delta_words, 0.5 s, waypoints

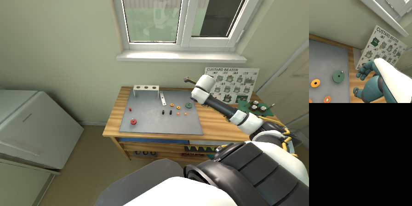R 297 512 508, 0 100 1, 55 -1 83, 25, tips 15 27 124, 24 66 125, 6 67 125, -10 40 66, -22 39 59. Base. Head -25 48. Camera 1542, 0 75 67, 100 0 0

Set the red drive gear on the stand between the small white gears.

R left 1 up 1 near 1 tipaway 0 close 1t500500500i500501500m500501500r500500500l500500499 B477619661
